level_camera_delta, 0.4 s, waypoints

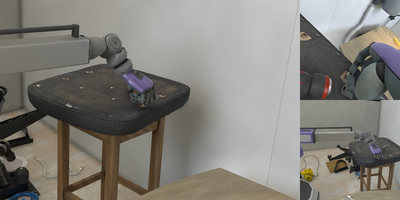R 16 578 1500, 5 99 16, 96 0 -30, 0, tips 18 38 103, 20 57 103, 7 34 79, -8 29 71, -17 31 63. Camera 783, 2 35 94, 100 -7 0

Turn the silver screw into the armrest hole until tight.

R500504499502519498500t501501500i500499500m500500500r499500500l501500500
